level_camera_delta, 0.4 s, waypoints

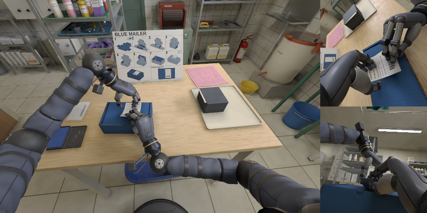R -130 435 341, -66 22 72, 12 -91 40, 0, tips 15 40 124, 24 52 125, 6 52 125, -10 43 56, -22 42 51. L -151 442 407, -16 99 -2, -97 -16 -18, 39, tips 15 -19 124, 21 -72 125, 4 -74 125, -12 -75 121, -28 -77 109. Base. Camera 533, 0 74 67, 100 0 0

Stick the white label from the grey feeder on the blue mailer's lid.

R500496501500500500514t501490500i500511500m500511500r500499502l501499501 L497508499499500502504t500500500i501494502m499498501r500500500l500500500 B500500500
